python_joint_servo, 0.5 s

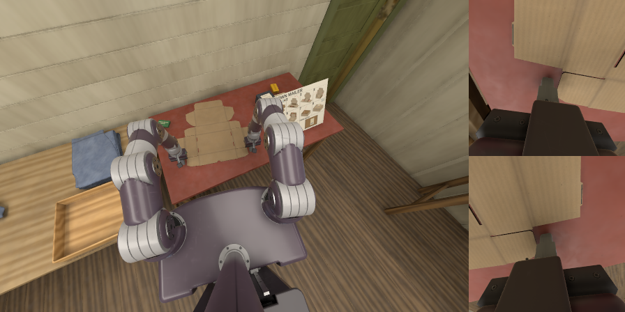R joints 8 68 28 66 0 18 -7, 474 -246 12, 0 0 -100, -3 -100 0, 0. L joints 1 71 23 67 0 19 -3, 485 197 12, -1 0 -100, -3 -100 0, 0. Torso joints 850. Base. Camera 2 -16 906, 44 -11 -89, -24 -97 0
right.servo_j([0.137, 1.187, 0.484, 1.160, 0.007, 0.311, -0.115])
right.gripper.move(0.000)
left.servo_j([0.019, 1.233, 0.409, 1.170, -0.008, 0.335, -0.044])
left.gripper.move(0.000)
torso.move(0.850)
base.move(0.000, 0.000, 0.000)

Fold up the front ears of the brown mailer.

right.servo_j([0.112, 1.175, 0.491, 1.172, 0.008, 0.304, -0.091])
left.servo_j([-0.007, 1.236, 0.404, 1.163, -0.010, 0.345, -0.016])
